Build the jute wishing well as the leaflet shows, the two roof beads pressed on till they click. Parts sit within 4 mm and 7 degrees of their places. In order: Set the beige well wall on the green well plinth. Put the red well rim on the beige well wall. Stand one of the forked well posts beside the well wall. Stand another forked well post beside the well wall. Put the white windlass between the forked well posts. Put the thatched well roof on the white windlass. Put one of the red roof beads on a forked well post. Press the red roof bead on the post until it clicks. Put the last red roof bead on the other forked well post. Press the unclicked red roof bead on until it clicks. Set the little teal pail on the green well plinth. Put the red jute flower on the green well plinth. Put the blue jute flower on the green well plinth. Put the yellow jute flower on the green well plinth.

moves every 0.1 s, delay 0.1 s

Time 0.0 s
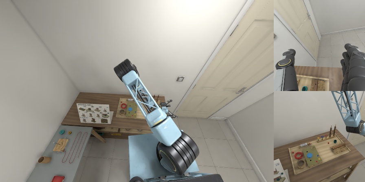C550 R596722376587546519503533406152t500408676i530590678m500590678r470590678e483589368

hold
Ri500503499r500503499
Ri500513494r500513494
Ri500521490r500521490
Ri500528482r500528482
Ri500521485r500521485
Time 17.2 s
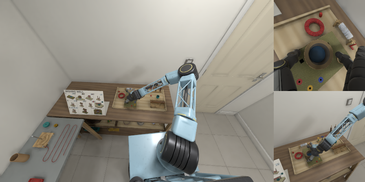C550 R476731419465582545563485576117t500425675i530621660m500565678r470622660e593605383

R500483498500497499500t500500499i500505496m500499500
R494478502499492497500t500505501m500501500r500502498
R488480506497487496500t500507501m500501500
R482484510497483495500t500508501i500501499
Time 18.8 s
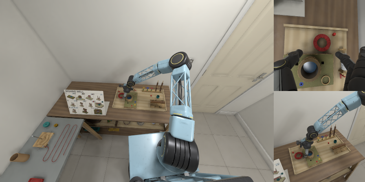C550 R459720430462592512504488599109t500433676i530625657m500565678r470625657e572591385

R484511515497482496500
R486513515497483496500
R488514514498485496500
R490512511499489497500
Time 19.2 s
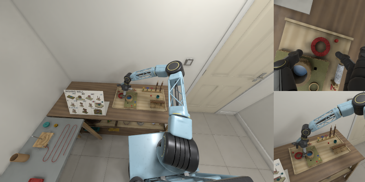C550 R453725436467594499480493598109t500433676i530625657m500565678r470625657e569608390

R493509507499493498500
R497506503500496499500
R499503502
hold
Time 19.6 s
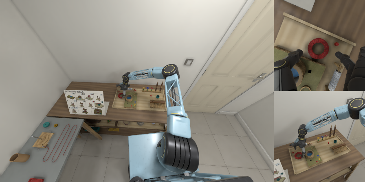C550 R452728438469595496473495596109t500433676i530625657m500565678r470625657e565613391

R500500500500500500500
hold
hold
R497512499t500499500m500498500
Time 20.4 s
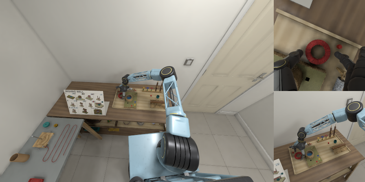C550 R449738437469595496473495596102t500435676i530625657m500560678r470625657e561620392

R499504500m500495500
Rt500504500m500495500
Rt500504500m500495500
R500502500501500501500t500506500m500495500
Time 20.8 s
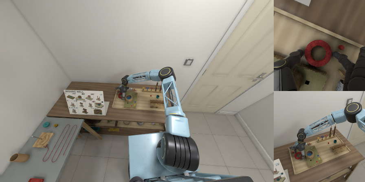C550 R449739437470595496473496596095t500436675i530625657m500555678r470625657e560620392

Rt500506501m500495500
Rt500506501m500495500
Rt500507501m500495500
Rm500495500
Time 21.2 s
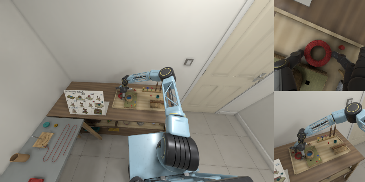C550 R449739437469595496473496596088t500438676i530625657m500549678r470625657e561620392

Rt500507500m500495500
Rt500506500
Rt500510500i500495504m500489499r500494505
Rt500515500i500493506m500483497r500493506
Rt500516500i500493506m500482497r500493506
Rt500518500i500492506m500482497r500492506
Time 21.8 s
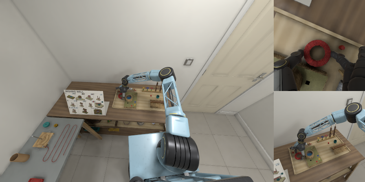C550 R449739437469595495473496596085t500438675i530620661m500546678r470620661e561620392

Ri500492506r500492506
Ri500492506r500492506
R499500501i500492505r500492505
R499492501501502500500i500492505r500492505
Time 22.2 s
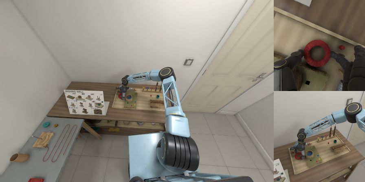C550 R449739437469595495473496596084t500438675i530611668m500546678r470611668e561620392

R500482500501504500500i500492505r500492505
R503473498501508500500i500492505m500481497r500492504e505470497
R506470496501513501500e507461495
R509470495501517501500e509458493
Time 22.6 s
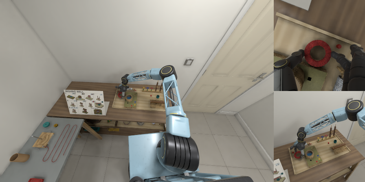C550 R449731437469595499481495598084t500440676i530602674m500548678r470601674e563610391

R511473494500518500500i500499500r500495502e507460492
R513476493499518500500
R514480491499518500500
R517485489500518500500i500498501
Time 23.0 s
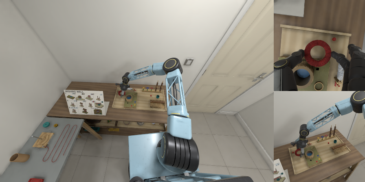C550 R454721434469595507507495600084t500440676i530599675m500548678r470596676e565593387

R518488489500518500500i500496501
R520493488500518500500
R521496487499518500500
R522499486499518500500t500514499i500499501
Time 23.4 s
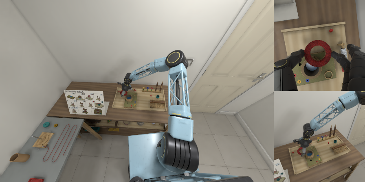C550 R462716429472595515533494594084t500441676i530595676m500548678r470595676e564578382

R523501486500518500500
R523504485500517500500
R522505485500515500500
R518506488500511499500e486483492
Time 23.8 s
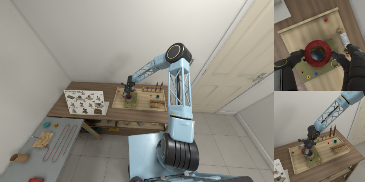C550 R472717424476595521555495583084t500441676i530595676m500548678r470595676e560566377

R511506492500507499500e489490496
R506505496499504499500e494496499
Re497499500
R502501500500501500500
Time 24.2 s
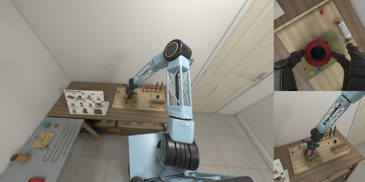C550 R476720421478595523563495578084t500441676i530595677m500548678r470595676e557564376

hold
R500500499
hold
hold
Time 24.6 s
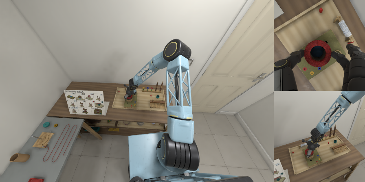C550 R476720421478595524563495577084t500441676i530595677m500548678r470595676e556563376

R500501499
R500503498
R500505498
R500505499
R500506499
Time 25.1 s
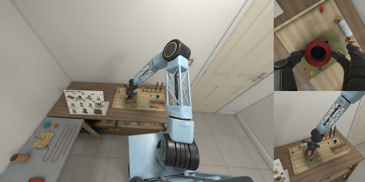C550 R476721420478595524563495577084t500441676i530595677m500548678r470595676e555564376

R500506499
R500506500
R500506500
R500505500
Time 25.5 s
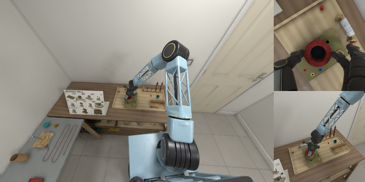C550 R476724420478595524563495577084t500441676i530595677m500548678r470595676e555566378

hold
R500500500
hold
hold
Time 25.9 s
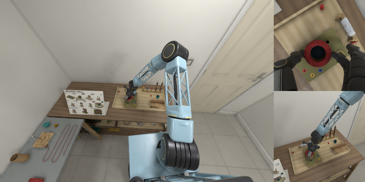C550 R476724420478595524563495577084t500441676i530595677m500548678r470595676e555566378

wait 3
R500501500t500507500m500490499
Rt500499500m500499500
Rm500501500
R500500500t500499500
Rm500501500
Rt500499500
Rt500494501i500502499m500505500r500502499
Rt500488501i500515491m500509500r500515492
Rt500487500i500517491m500512500r500517491
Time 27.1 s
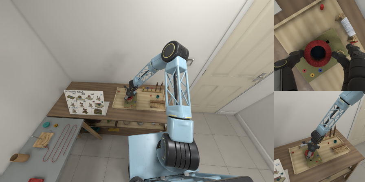C550 R476724420478595524563495577093t500437676i530596676m500552678r470596676e555566378

R501498500t500493499i500527482m500497500r500527482
R504490499500501500500t500501499m500489500
R511482499500502500500t500507500r500512490
R526480502501505501500t500507500m500489500
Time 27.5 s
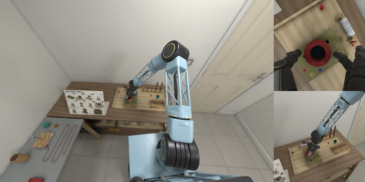C550 R477722420479595524564495577100t500429676i530622660m500552678r470623659e556563375

R542483506503509501500t500509500m500490500
R551486509504512502500t500510500m500489500e532483485
R553487509504513502500t500512500m500488500e540489485
R554487509504514502500t500513500m500488500e545493485
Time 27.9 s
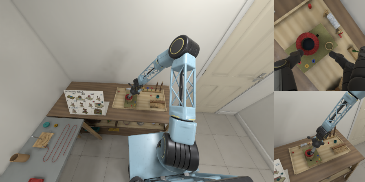C550 R494715423480593531574493567079t500438676i530624657m500540678r470624657e569556369

R554487509505515501500t500512500m500495500e546495484
R553487508505516502500t500510500m500496500e546498484
R553488508505517502500t500510500m500498500e545500483
R553487509506517502500t500511500e543500482
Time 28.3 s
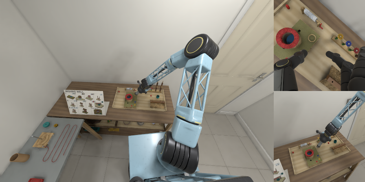C550 R519709427487590542588492546056t500452676i530624657m500531678r470624657e587554362

R553488509506517502500t500512500e541501481
R553488510506517502500t500512500e538501480
R553488510505517502500t500501500m500498500e534501480
R552488510505517501500t500503499i500498501m500491498r500497503e531501480
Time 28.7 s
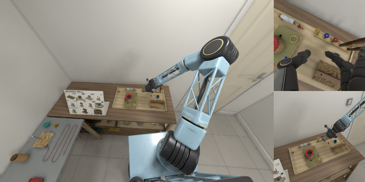C550 R538704431494586550596492526044t500463676i530624657m500530678r470624657e603554354

R552488511505517501500t500502500i500500499m500500501r500501500
R553490512505515501500t500505500i500501499m500502501
R552489514505514502500t500505500m500504501r500501499
R549491513505512501500t500502499i500501500m500498499
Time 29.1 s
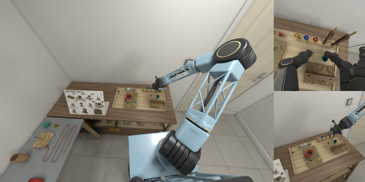C550 R560699436504583556600493503040t500465676i530624657m500528678r470625657e613553346

R544492513504511501500t500502500m500501500e519503486
R533495511503508500500m500501500
R521498508
R510500505501502500500t500501500
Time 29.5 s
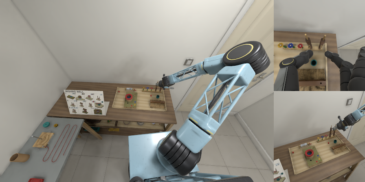C550 R576696441511580559599495489038t500467676i530625657m500529678r470624657e618554342

R505500503
hold
hold
hold
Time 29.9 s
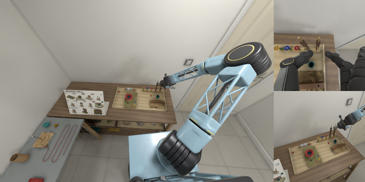C550 R579696442511580559599495488038t500468676i530624657m500529678r470624657e619555342

R500502507t500501500m500499500
R501506516t500505500m500495500
R501510523501500499500
R503511525t500505500m500495500
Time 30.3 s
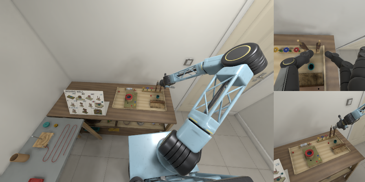C550 R579698448511580559599495488032t500471676i530624657m500526678r470624657e618557346

R503510520t500505500m500495500
R503507514t500505500m500495500
R501505506t500505500m500495500
Rt500505500m500495500
